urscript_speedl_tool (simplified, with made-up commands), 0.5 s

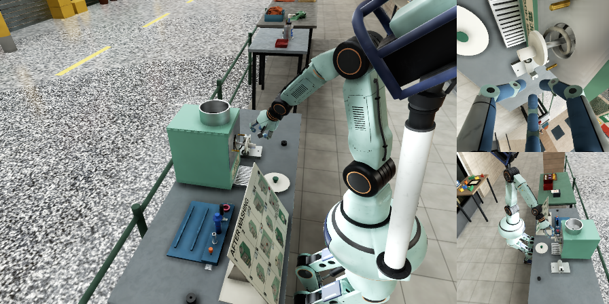R 109 706 1106, -30 80 52, -46 -60 66, 24, tips 0 -22 146, 18 11 146, -16 9 147. Base. Camera 1714, -2 59 80, 100 4 0

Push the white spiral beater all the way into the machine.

speedl(in_tool([-0.030, -0.022, 0.012, -0.15, 0.10, -0.20]), a=5)
rq_move(239)
set_thumb([0.000, 0.012, 0.000])
set_index([-0.011, -0.005, 0.000])
set_middle([0.008, -0.005, 0.000])
set_base([0.000, 0.000, 0.000])
